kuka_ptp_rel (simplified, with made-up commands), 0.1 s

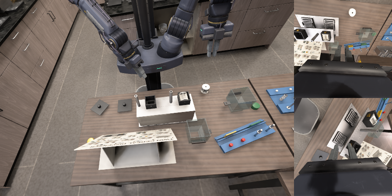R joints -18 9 10 132 -20 23 91, 347 -44 248, 30 36 -88, 67 58 46, 29. L joints -22 -4 -17 103 -24 70 7, 396 283 380, 23 1 -97, 2 100 1, 12. Torso joints 572. Base. Camera 896 22 832, -56 -7 -83, 6 99 -13

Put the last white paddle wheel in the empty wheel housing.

R: PTP_REL {A1 -5.79, A2 4.61, A3 -4.14, A4 0.26, A5 -0.95, A6 -6.10, A7 8.37}
R: GRIP(22.4)
L: PTP_REL {A1 0.08, A2 -2.09, A3 0.19, A4 0.62, A5 -0.34, A6 -0.28, A7 0.18}
